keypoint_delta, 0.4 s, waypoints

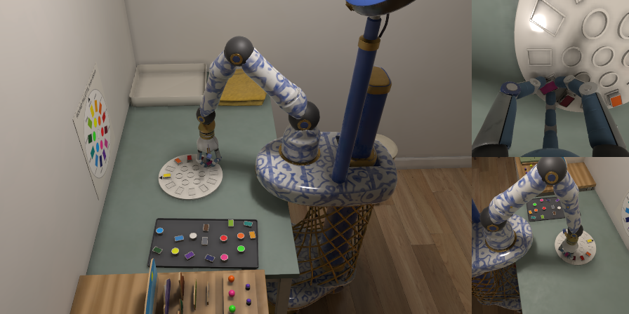R -116 1230 1325, 0 100 0, -92 0 39, 19, tips 0 -17 147, 15 9 146, -16 10 147. Base. Camera 1262, 0 67 74, 100 0 0

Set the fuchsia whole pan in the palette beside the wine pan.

R500502500504501498495501502t500497500i502501500m497501500 B500500500
